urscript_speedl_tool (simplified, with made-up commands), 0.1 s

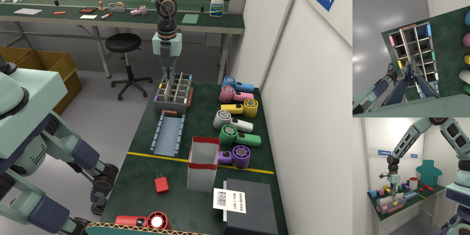R -33 472 693, 1 100 1, 99 0 -17, 2. Base. Camera 1362, -1 71 71, 100 1 0

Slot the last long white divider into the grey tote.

speedl(in_tool([0.007, -0.003, 0.076, 0.00, 0.00, 0.00]), a=5)
rq_move(255)
set_base([0.000, 0.000, 0.00])
